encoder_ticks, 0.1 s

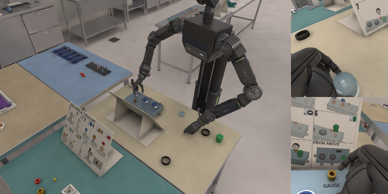R joints 8 58 -50 104 9 -28 92, 439 -241 116, 11 45 -88, 97 -25 0, 32, tips 13 8 104, 13 70 105, 5 37 62, -8 34 55, -18 33 50. L joints -13 44 -37 94 8 -14 65, 341 211 19, 2 -44 -90, -100 -6 0, 26, tips 13 -11 104, 13 -64 105, 6 -37 58, -8 -34 52, -18 -33 47. Torso joints 923. Base. Camera 1136 841 1154, -44 -63 -64, -81 59 -2
2135,2707,1484,3228,2145,1731,3090,32,13,8,104,13,70,105,5,37,62,-8,34,55,-18,33,50,1898,2554,1628,3116,2136,1886,2791,26,13,-11,104,13,-64,105,6,-37,58,-8,-34,52,-18,-33,47,923,0,0,2048

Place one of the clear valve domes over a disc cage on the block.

2135,2707,1484,3227,2145,1731,3090,32,13,8,104,13,71,105,5,37,62,-8,34,55,-18,33,49,1894,2557,1632,3131,2135,1875,2793,11,13,-17,104,13,-59,105,6,-37,58,-8,-34,52,-18,-33,47,923,0,0,2048
